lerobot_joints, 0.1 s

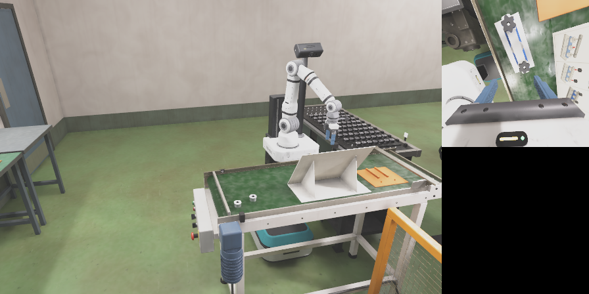R joints -26 -2 130 0 52 127, 365 147 181, 1 0 -100, 98 -18 1, 79. Torso joints 580. Base. Camera 1935 -857 932, -90 17 -41, 20 98 -3
{"j1.pos": -25.9, "j2.pos": -2.3, "j3.pos": 130.2, "j4.pos": -0.2, "j5.pos": 51.5, "j6.pos": 126.7, "grip.pos": 72, "t1.pos": 580.0, "forward.pos": 0.0, "left.pos": 0.0, "turn_left.pos": 0.0}

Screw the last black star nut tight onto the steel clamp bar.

{"j1.pos": -26.9, "j2.pos": -6.3, "j3.pos": 129.6, "j4.pos": -0.2, "j5.pos": 56.5, "j6.pos": 127.6, "grip.pos": 80, "t1.pos": 580.0, "forward.pos": 0.1, "left.pos": 0.0, "turn_left.pos": 0.0}
